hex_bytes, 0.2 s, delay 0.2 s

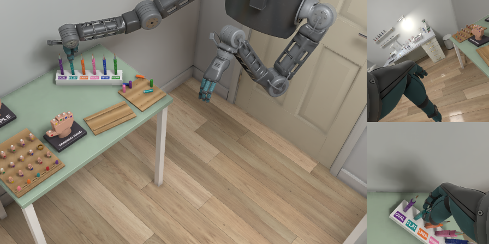R -417 1409 1552, 1 99 -10, -16 10 98, 9, tips 15 35 124, 24 60 125, 6 59 125, -10 43 55. L 190 1233 1232, 0 100 0, 52 0 85, 96, tips 15 12 123, 21 -106 124, 4 -106 125, -13 -107 122. Base. Camera 2301, 5 76 65, 100 -7 0

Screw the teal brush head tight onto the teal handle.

7FF80880780477A31ADB47FF7EB8018008008008008008008007F3847800800800800800800000800800800800800800800800800800800800800800800
